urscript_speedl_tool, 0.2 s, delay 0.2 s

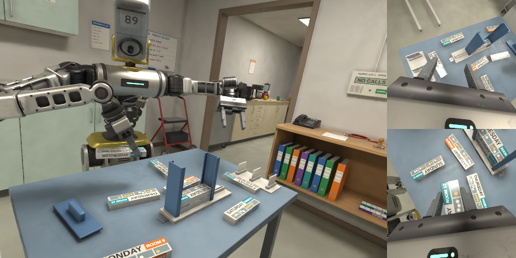R -160 256 667, 45 87 21, 43 -1 -90, 41. L 178 166 810, 9 72 -69, -99 0 -13, 66. Base. Camera 1232, 3 24 97, 99 -13 0

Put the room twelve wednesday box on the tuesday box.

speedl(in_tool([0.091, 0.065, -0.027, -0.56, -0.01, 0.97]), a=5) # right
rq_move(178) # right
speedl(in_tool([0.000, 0.000, 0.000, 0.00, 0.00, 0.00]), a=5) # left
rq_move(102) # left
set_base([0.000, 0.000, 0.00])
